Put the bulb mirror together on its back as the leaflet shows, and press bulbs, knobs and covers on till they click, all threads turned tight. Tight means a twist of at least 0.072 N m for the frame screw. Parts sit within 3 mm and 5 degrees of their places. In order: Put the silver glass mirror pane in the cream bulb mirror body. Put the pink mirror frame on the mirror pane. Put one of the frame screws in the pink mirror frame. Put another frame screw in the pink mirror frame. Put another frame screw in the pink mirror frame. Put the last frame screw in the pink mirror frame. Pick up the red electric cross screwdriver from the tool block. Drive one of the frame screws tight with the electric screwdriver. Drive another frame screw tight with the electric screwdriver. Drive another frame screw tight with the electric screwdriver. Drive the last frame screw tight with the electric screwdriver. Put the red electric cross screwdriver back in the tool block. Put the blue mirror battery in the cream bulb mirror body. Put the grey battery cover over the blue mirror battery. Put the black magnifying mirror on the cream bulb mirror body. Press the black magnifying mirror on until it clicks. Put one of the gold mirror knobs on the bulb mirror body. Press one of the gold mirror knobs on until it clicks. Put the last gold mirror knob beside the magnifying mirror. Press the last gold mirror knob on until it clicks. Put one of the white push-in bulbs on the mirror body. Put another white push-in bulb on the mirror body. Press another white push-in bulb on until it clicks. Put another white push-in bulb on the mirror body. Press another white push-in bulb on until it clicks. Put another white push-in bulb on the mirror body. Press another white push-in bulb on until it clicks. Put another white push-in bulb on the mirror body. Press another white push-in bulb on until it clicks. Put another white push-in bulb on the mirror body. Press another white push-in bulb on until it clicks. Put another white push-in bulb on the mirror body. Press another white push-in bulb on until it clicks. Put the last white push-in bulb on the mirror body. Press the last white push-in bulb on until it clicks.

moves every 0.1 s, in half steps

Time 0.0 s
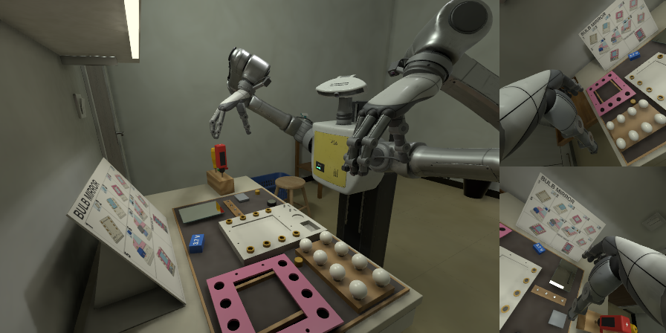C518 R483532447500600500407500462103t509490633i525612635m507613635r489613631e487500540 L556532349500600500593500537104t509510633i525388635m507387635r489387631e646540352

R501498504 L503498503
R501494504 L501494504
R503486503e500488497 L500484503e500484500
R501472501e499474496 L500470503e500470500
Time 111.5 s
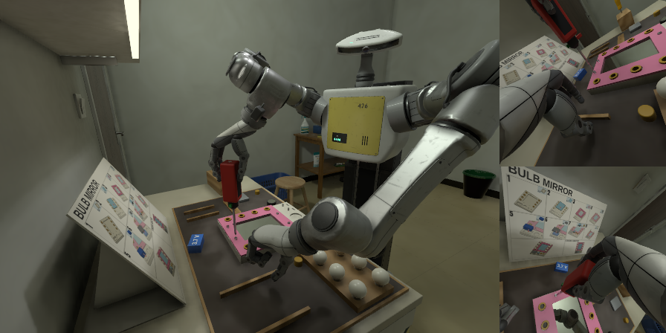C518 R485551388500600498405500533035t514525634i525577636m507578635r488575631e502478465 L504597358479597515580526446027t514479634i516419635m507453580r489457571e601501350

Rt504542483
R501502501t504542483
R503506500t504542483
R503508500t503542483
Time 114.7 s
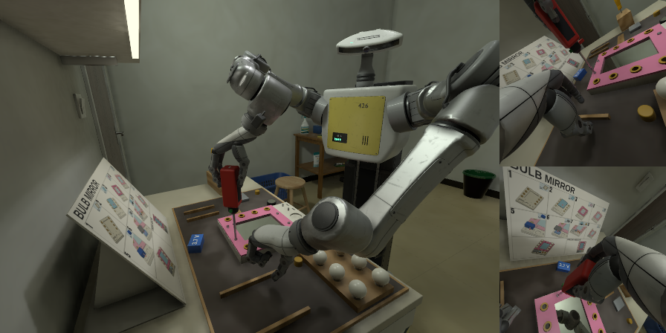C518 R484555388499600497405500532035t514525634i525576635m507578635r489576631e502481464 L504597358479597515580526446027t514479634i516419635m507453580r489457571e600501350

Rt502541483
Rt502541483i497476492
Rt502541483
R503510503500500500500t502541483
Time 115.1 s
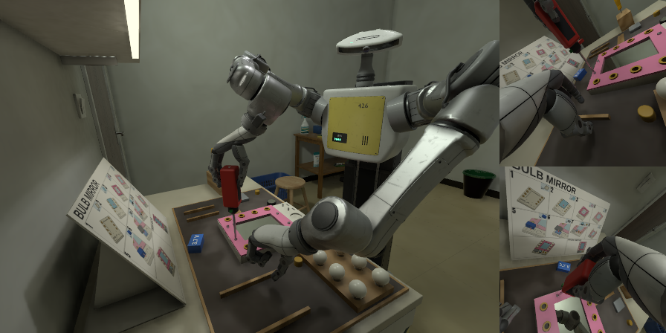C518 R484555388499600497405500531035t514525634i526576635m508578635r489576631e502480464 L504597358479597515580526446027t514479634i516419635m507453580r489457571e600501350

R503502503500490500500t502541483
R503496503500486500500t502541483
R503490503t502541483
R503482506499498499500t502542483
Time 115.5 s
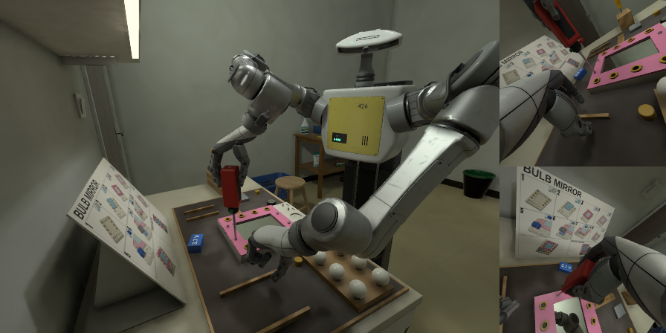C518 R485554387499600498403500524035t514525634i526576635m507578635r489576631e501479466 L504597358479597515580526446027t514479634i516419635m507453580r489457571e601501350

R503474506t502542483
R497472517500502500500t502542483
R486472538499506501500t502542483
R475478559499510501500t502542483
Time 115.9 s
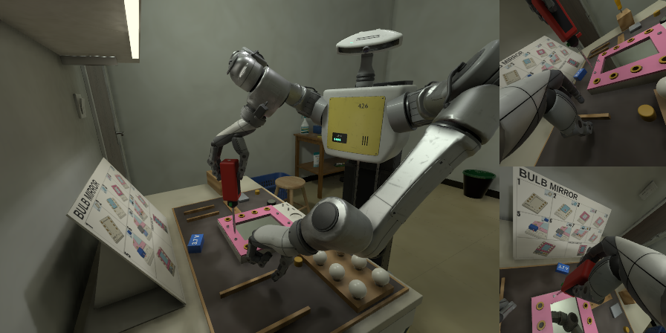C518 R484550390499600497403500525035t514525634i526576635m507578635r489576631e499476470 L504597358479597515580526446027t514479634i516419635m507453580r489457571e601501350

R469488573500512500500t502542483
R471502568500512500500t502542483
R480512549500510500500t502542483
R491512525t502541483
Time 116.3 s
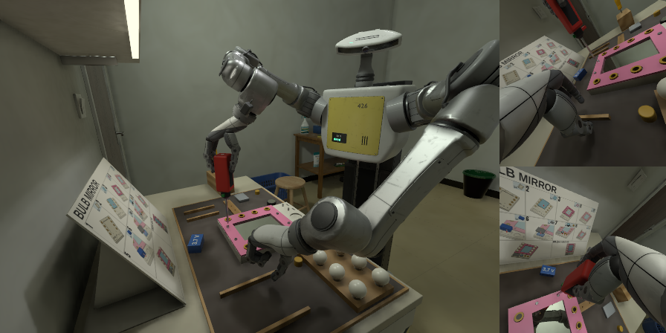C518 R478550403499600496405500533035t514525634i526576635m507578635r489576631e494474479 L504597358479597515580526446027t514479634i516419635m507453580r489457571e601501350

R498506510t502541483r500494498
Rt502542483
Rt502542483
Rt502542483
Rt502542483
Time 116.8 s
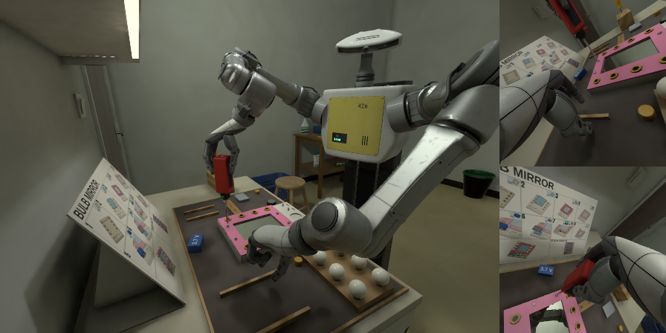C518 R478551404499600497406500533035t514525634i526576635m507578635r488575631e493474480 L504597358479597515580526446027t514479634i516419635m507453580r489457571e601501350

Rt501542483
R500500506t501542483
R498504507t501542483
R498508507t501542483
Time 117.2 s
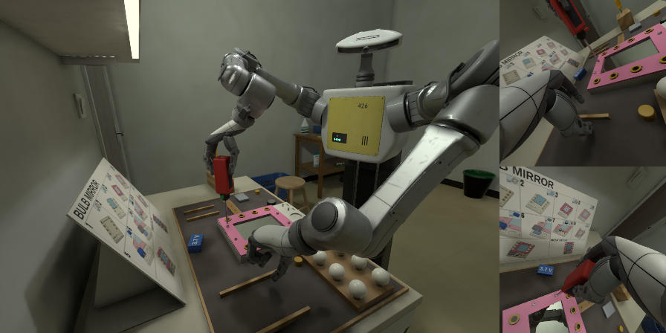C518 R477552404499600497406500533035t514525634i526576635m507578635r488575631e493474480 L504597358479597515580526446027t514479634i516419635m507453580r489457571e601501350

R501510504t501542483
R503514503t501542483
R503516503t501542483
R500518503t501542483r501495499
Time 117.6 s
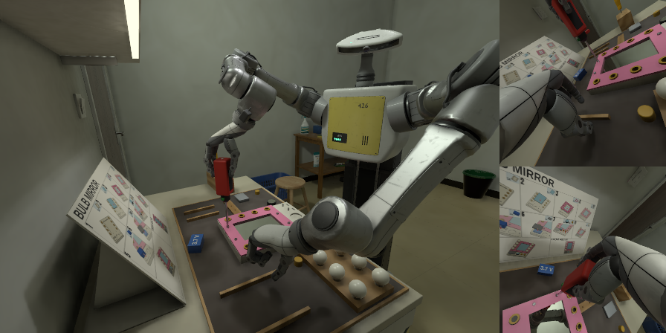C518 R478553404498600496406500533035t514525634i526576635m507578635r488575631e493475480 L505597358478597515580526446027t514479634i516419635m507453580r489457571e601501350

R498520504t501541483
Rt501541483
R498520504t505542483
Rt505542483
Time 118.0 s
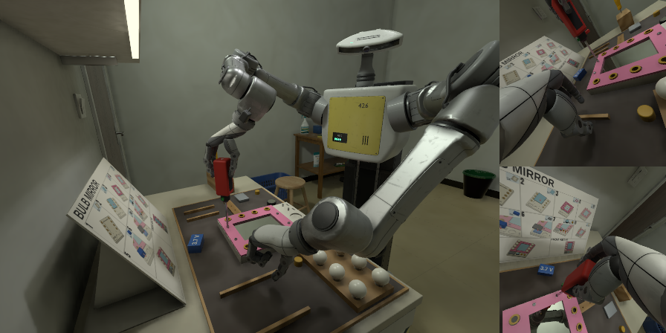C518 R477554404498600496406500533035t514525634i526576635m507577635r488575631e493476479 L504597358479597515580526446027t514479634i516419635m507453580r489457571e600501350

Rt505542483
R501520504t505542483
Rt505542483
Rt505542483
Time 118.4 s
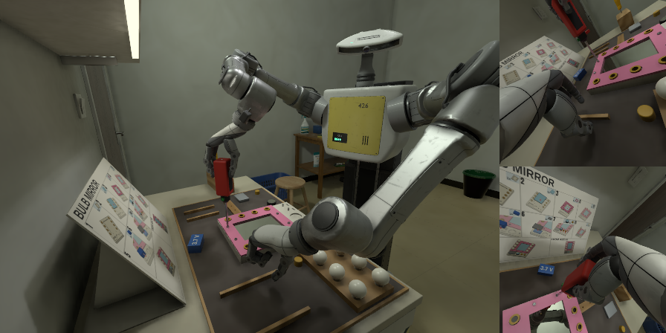C518 R477554404498600496406500533035t514525634i526576635m507577635r488575631e493476479 L504597358479597515580526446027t514479634i516419635m507453580r489457571e600502350

Rt505542483
R498520504t505542483
Rt505542483
Rt505542483
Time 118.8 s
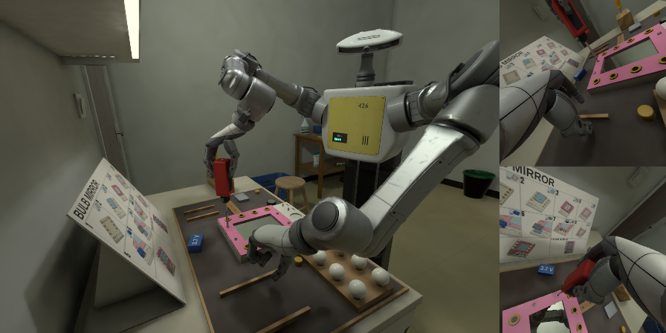C518 R477554404498600496406500533035t514525634i526576635m507577635r488575631e493476479 L504597358479597515580526446027t514479634i516419635m507453580r489457571e600501350

R501518504t505542483
Rt505542483
Rt505542483
Rt505542483
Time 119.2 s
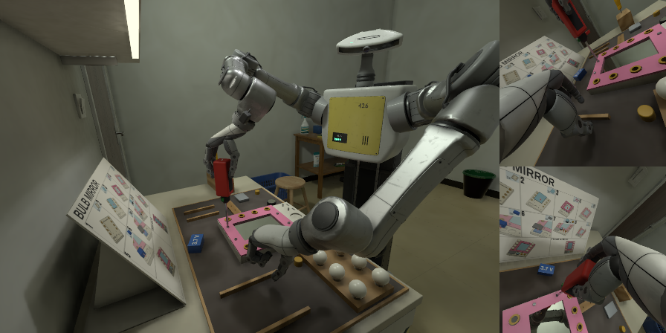C518 R477554404498600496406500533035t514525634i526576635m507577635r488575631e493476479 L504597358479597515580526446027t514479634i516419635m507453580r489457571e600501350

R501518504t505542483
Rt505542483
R501518504t505542483
Rt505542483
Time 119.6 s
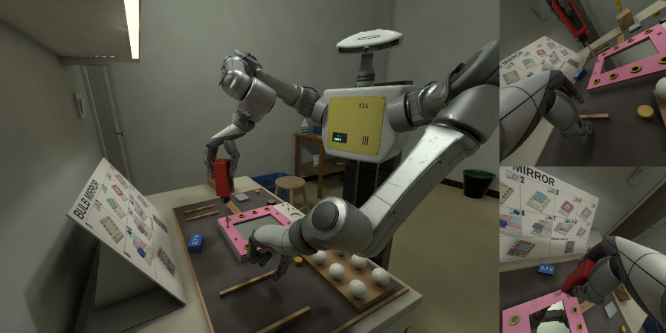C518 R477554404498600496406500533035t514525634i526576635m507577635r488575631e493476479 L504597358479597515580526446027t514479634i516419635m507453580r489457571e600501350

Rt505542483
Rt505542483
Rt505542483
Rt505542483
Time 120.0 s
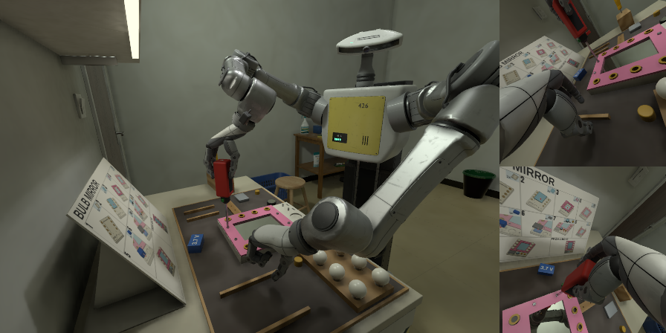C518 R477555404498600496406500533035t514525634i526576635m507577635r488575631e493476479 L504597358479597515580526446027t514479634i516419635m507453580r489457571e600501350

Rt505542483
Rt505542483
Rt505542483
Rt505542483
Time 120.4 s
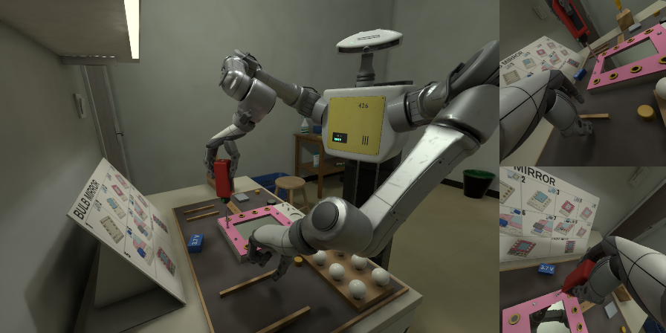C518 R477555404499600496405500533035t514525634i526576635m508578635r489576631e492476479 L504597358479597515580526446027t514479634i516419635m507453580r489457571e601501350

R498516504t505542483r500494499
Rt505542483
R498514504501502499500t505542483
R500506506501492499500t505542483
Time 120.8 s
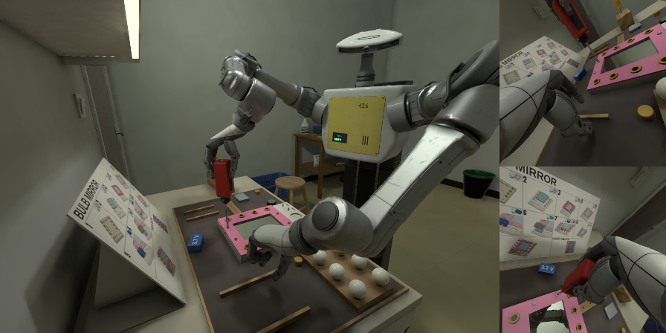C518 R477555404499600497405500531035t514525634i527576635m508578635r488575631e492476479 L504597358479597515580526446027t514479634i516419635m507453580r489457571e601501350

R501500504500484500500t505542483
R501494504t505542483i496476492
R501486504500496500500t505542483r501494498
R501478504t505542483i497475492
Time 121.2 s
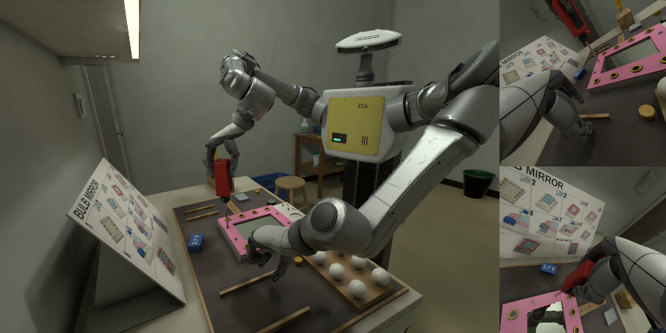C518 R477553404499600497403500524035t514525634i525576635m507578635r488575631e492475482 L504597358479597515580526446027t514479634i516419635m507453580r489457571e601501350

R501468504t505542483
R501456507t505542483
R498446518500504500500t504542483
R491450555500512500500t504542483
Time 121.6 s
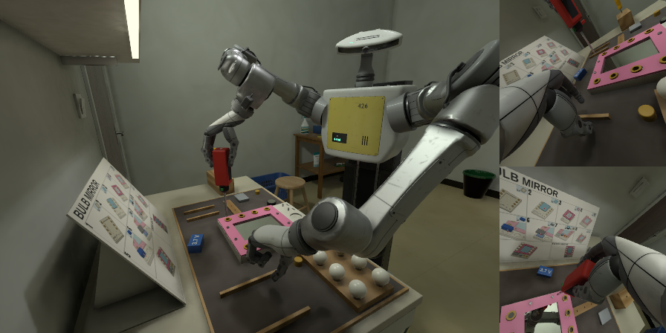C518 R477545407499600497403500526035t514525634i526576635m507578635r488575631e492471484 L504597358479597515580526446027t514479634i516419635m507453580r489457571e601501350

R486466590500520500500t504542483
R482480610500526500500t504542483e481478573
R482490615500530500500t504542483e482484572
R482496613501530499500t504542483e482492572
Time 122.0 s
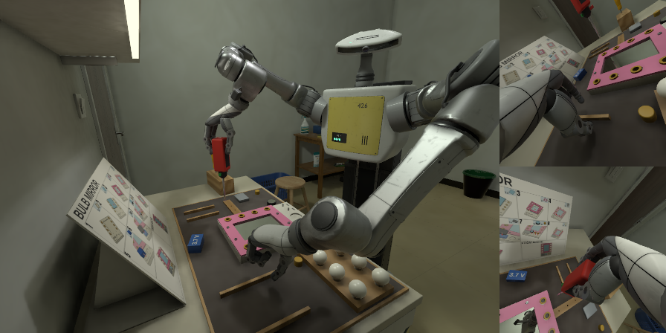C518 R473542429498600496410500543035t514525634i526576635m507578635r488575631e489466499 L504597358479597515580526446027t514479634i516419635m507453580r489457571e601501350

R482498613501530499500t504542483e482498574
R482498613503530500500t504542483e485500574
R482498615503532500500t504542483e488502575
R482498613501532499500t504542484e490504578
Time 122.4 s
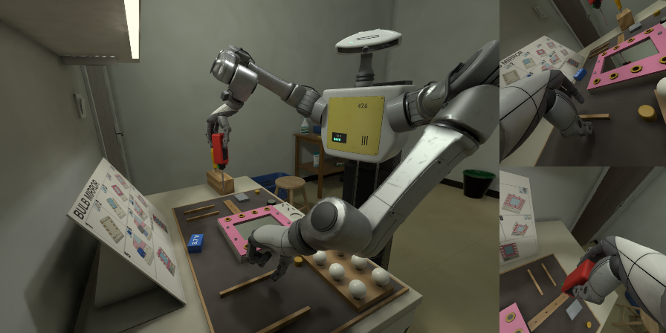C518 R469542451498600497421500562035t514525634i526576635m507578635r488575631e486465517 L504597358479597515580526446027t514479634i516419635m507453580r489457571e601501350

R482498615501532499500t504542484e493506580
R482498613503530500500t504542483e497508579
R482498615503530500500t504542483e500510582
R482498613503530500500t504542483e503512582
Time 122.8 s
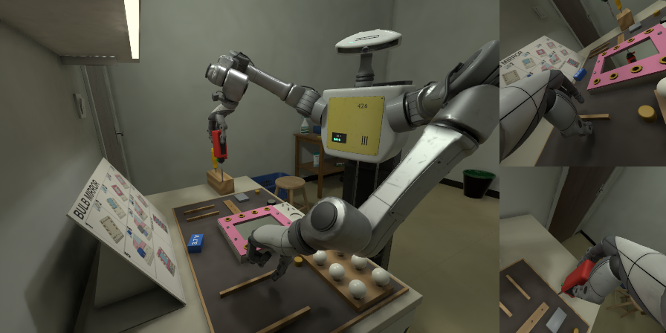C518 R466542472497600497434500575035t514525634i526576635m507577635r488575631e486466535 L504597358479597515580526446027t514479634i516419635m507453580r489457571e601501350

R482498613503532500500t504542483e507514581
R484500611501532499500t504542483r500495499e510518581
R484502606501528499500t504542483e512520577
R487508583503516500500t504542483
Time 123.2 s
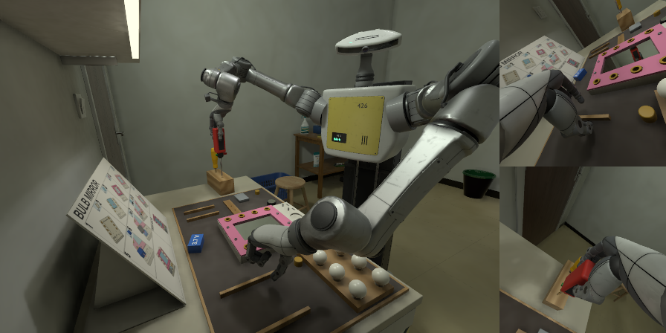C518 R461542496497600498453500588035t514525634i526576635m507578635r488575631e488469554 L504597358479597515580526446027t514479634i516419635m507453580r489457571e601501350

R494512555503506500500t503542483
R501508524t503542483r501494499
R503500506t503542483
Rt503542483
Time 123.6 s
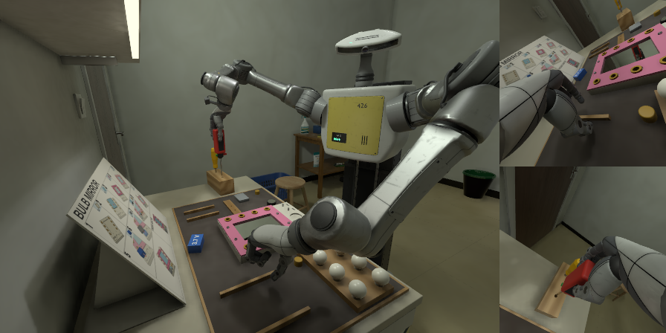C518 R460544501497600499454500589035t514525634i526576635m507577635r488575632e489471560 L504597358479597515580526446027t514479634i516419635m507453580r489457571e600501350

Rt503542483
Rt503542483r501493498
Rt503542483
Rt503542483
R504496499t503542483
Rt503542483r501494498
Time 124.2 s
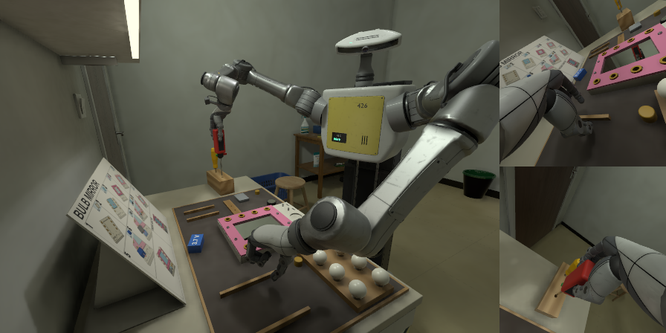C518 R461544501497600499454500589035t514525634i526576635m507577635r488575632e489471560 L504597358479597515580526446027t514479634i516419635m507453580r489457571e601501350

R506496500t503542483
Rt503542483
Rt503542483
R504498499t503542483
R504502499t503542483
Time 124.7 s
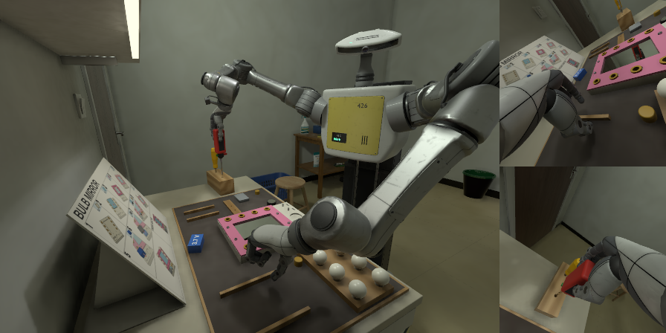C518 R461545501497600499454500589035t514525634i526576635m507577635r488575631e489471560 L504597358479597515580526446027t514479634i516419635m507453580r489457571e601501350

R504510499t503542483
R506518500t502542483
R506530500t502542483
R503544500t502542483
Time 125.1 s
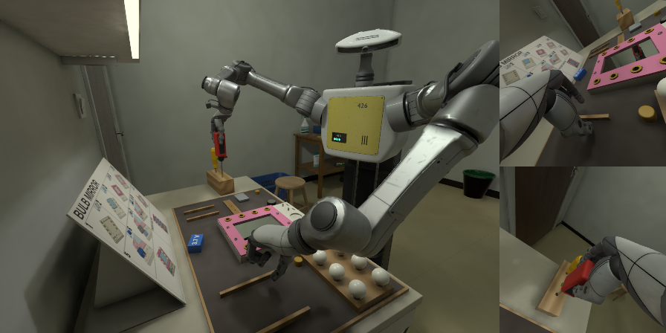C518 R461549501497600499454500589035t514525634i526576635m507577635r488575631e488472559 L504597358479597515580526446027t514479634i516419635m507453580r489457571e601501350

R503550500t502542483
R503550500t502542483
R504540502t502542483
R504526502t502540485i497477493e493504484
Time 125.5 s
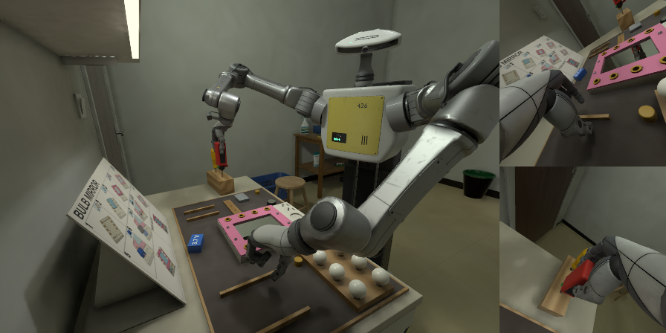C518 R461560501497600499454499589035t514525634i526576635m507577635r488575631e485476556 L504597358479597514580526446027t514479634i516419635m507453580r489457571e601501350

R504514502t500520495i498489497m500494498r500497499
R503502500t500499500i500500501m500499500r500501500
Ri500501500m500501500
hold
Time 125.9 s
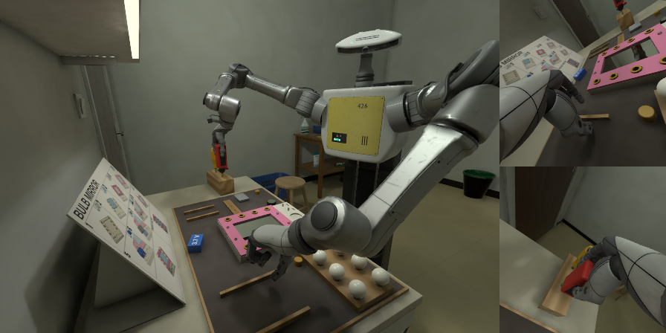C518 R461562501497600499454500589039t514522634i526577636m507578635r488576632e485476555 L504597358479597515580526446027t514479634i516419635m507453580r489457571e601501350

Rt500501500i500501500m500501500r500501500
Rt500500499i500501500m500502500r500502500
Rt499496500i500505500m500506500r500507500
Rt499492500i499508500m499508500r501510500
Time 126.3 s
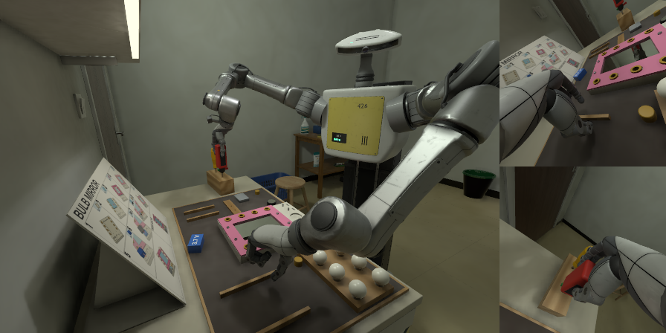C518 R461562501497600499454500589045t514520634i526581636m507583635r488580632e485476555 L504597358479597515580526446027t514479634i516419635m507453580r489457571e601501350

Rm499507500
Rt499497500m499503500
Ri500500499m500499500r500501500
hold
R503480500
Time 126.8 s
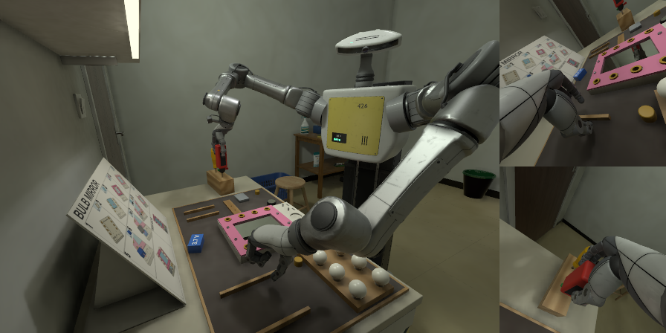C518 R461562501497600499454500589054t513515634i525586635m506587635r489586632e485476555 L504597358479597515580526446027t514479634i516419635m507453580r489457571e601501350

R503454500
R503424500
R503406500
R503422500
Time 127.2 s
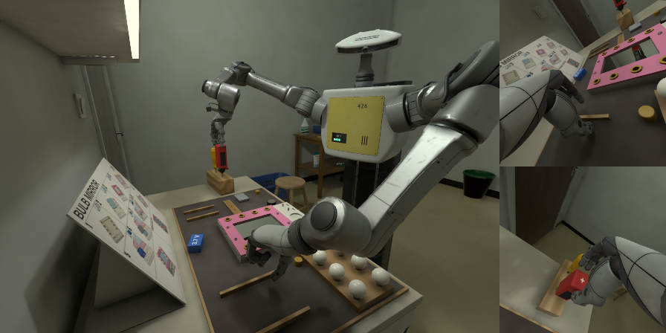C518 R461548501497600499454500589054t513515634i525585635m507586635r489586632e488472559 L504597358479597515580526446027t514479634i516419635m507453580r489457571e601501350

R503462500
hold
hold
hold
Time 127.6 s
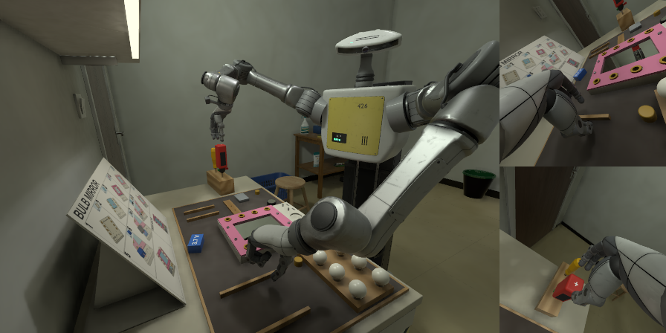C518 R461544501497600499454500589054t513515634i525585635m507586635r489586632e489471560 L504597358479597515580526446027t514479634i516419635m507453580r489457571e600501350

hold
Ri499501501
Rt499497501i498505502m499494497r500498499
Rt498489502i496514502m499480486r499482493
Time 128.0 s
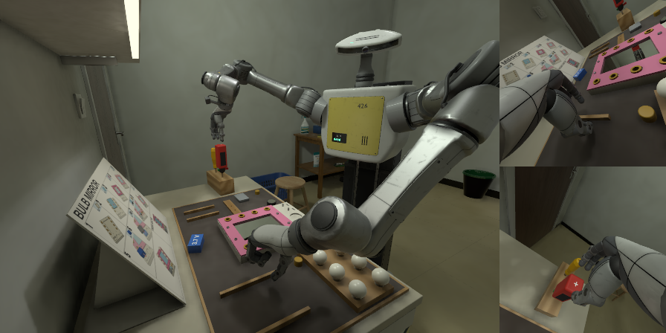C518 R461544501497600499454500589055t513515634i524587636m506585635r489586631e489471560 L504597358479597515580526446027t514479634i516419635m507453580r489457571e601501350

Rt497481500i494519500m499467467r499461472
Rt497479498i494520497m501469454r500461452
Ri495513497m501482462r501477450
Rm501495483r500494470
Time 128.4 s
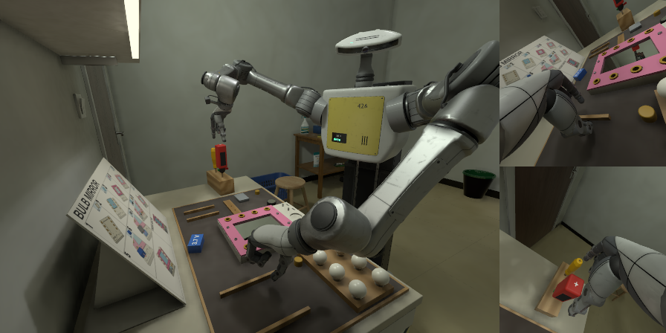C518 R461544501497600499454500589070t509493634i518610635m506548588r488543584e489471560 L504597358479597515580526446027t514479634i516419635m507453580r489457571e601501350

Rm500499493r501499490
Rt500499500m500500496r500501496
Rt500499500
hold
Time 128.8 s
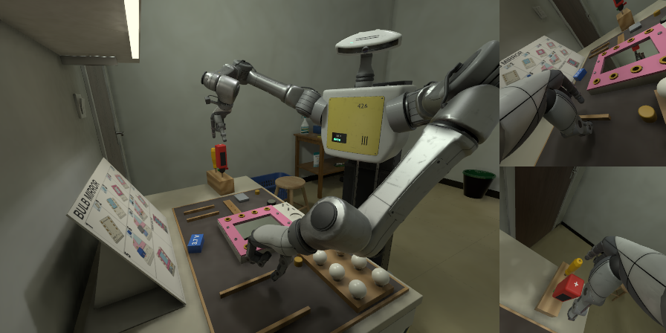C518 R461544501497600499454500589073t509490633i516612634m506547581r489543572e489471560 L504597358479597515580526446027t514479634i516419635m507453580r489457571e601501350

hold
R502488479t500503501i500493502
R501482455t501506501i500490502
R498484422500494500500t502509501i500487501e483478417
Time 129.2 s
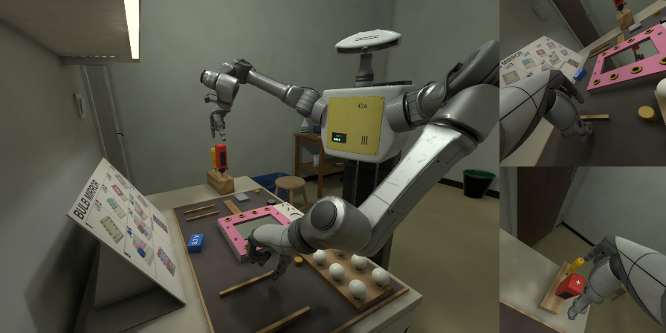C518 R461542497497600499454500589068t509493634i516606636m506547580r489544571e488470555 L504597358479597514580526446027t514479634i516419635m507453580r489457571e601501350

R496492397500488500500t502510500i500489500
R497494382500480500500t502509499i500491499
R498498384500476500500t502509500i500491500
R498498387499472501500t502509500i500490500
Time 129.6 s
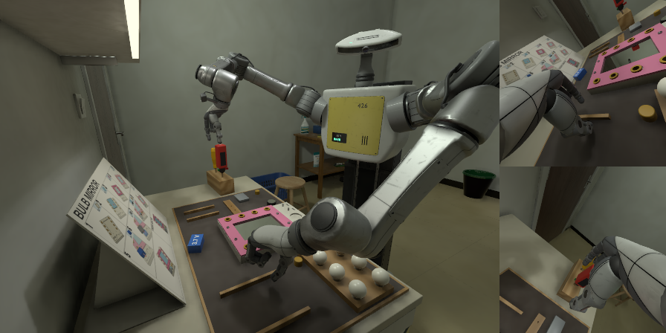C518 R460541477498600500445499584050t511504634i516594635m506547580r489544571e485467535 L504597358479597515580526446027t514479634i516419635m507453580r489457571e600501350

R497498385499472501500t502510500i500490500
R497496385499472501500t502511500i500490500
R497498382500470500500t502510500i500495500e506504401
R495500384497470500500t500502500i500497500e510506403
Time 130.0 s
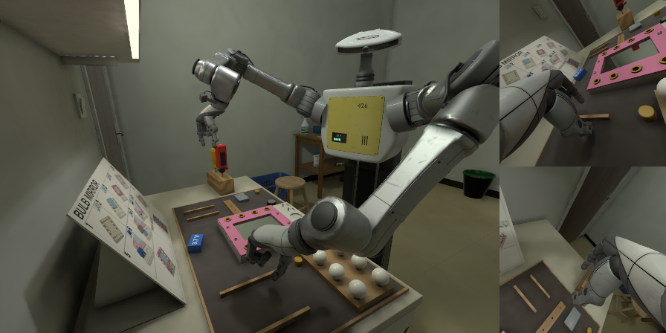C518 R458541450499600500428499569030t513517634i516581636m506547580r489544571e485467515 L504597358479597514580526446027t514479634i516419635m507453580r489457571e601501350

R495498384497472500500t501514498i502483497m500500498r500500498
R495498384499472501500t500498500i500499500m500501500r501500500
R494498385499470501500t500500501m500500501
R495498387499470501500t499497501r500500501
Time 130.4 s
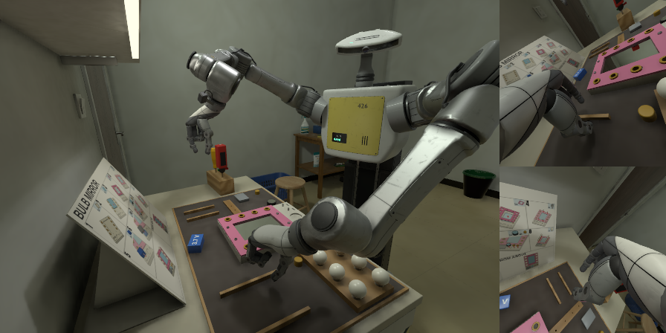C518 R457541426499600500416499554025t514521634i517577635m507547580r490544571e488470496 L504597358479597515580526446027t514479634i516419635m507453580r489457571e601501350

R495500387497472500500
R495508387497472503500
R495518392497472503500
R496546408499470501500
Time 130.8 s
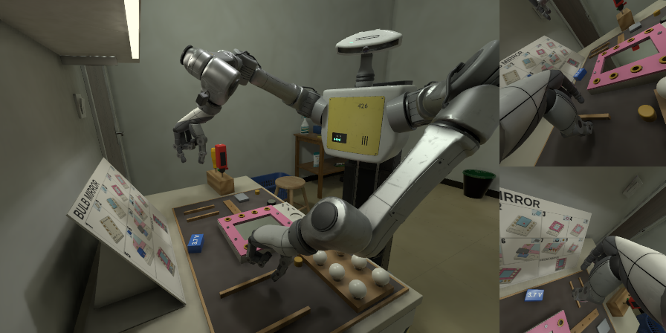C518 R456543402500600501407500536026t514521634i517580636m507547581r489544571e493476478 L504597358479597515580526446027t514479634i516419635m507453580r489457571e601501350

R497576429497472500500
R497598459496472501500
R496610484496470501500
R499614501499470501500
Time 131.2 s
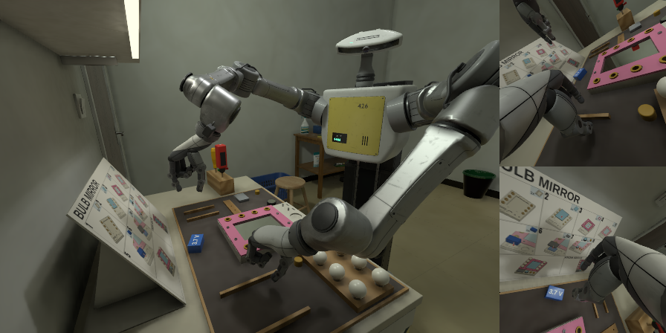C518 R456562391500600500401500517026t514521634i517580636m507547581r489544571e493488471 L504597358479597515580526446027t514479634i516419635m507453580r489457571e601501350

R500616506499472501500
R501616504497474500500
R501614504499478499500
R500592506500486500500
